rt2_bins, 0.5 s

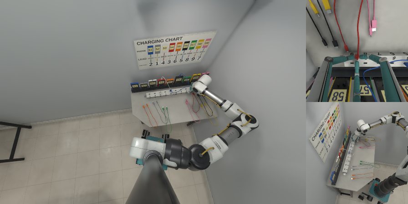R 619 -261 57, 21 7 -97, 17 98 11, 14, tips 0 -14 199, 13 7 199, -10 5 198. Base. Camera 38 2 1080, 35 8 -93, 20 -98 -1

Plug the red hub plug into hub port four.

0 130 129 130 142 90 126 255 128 128 128 128 128 128 128 128 128 128 128 128
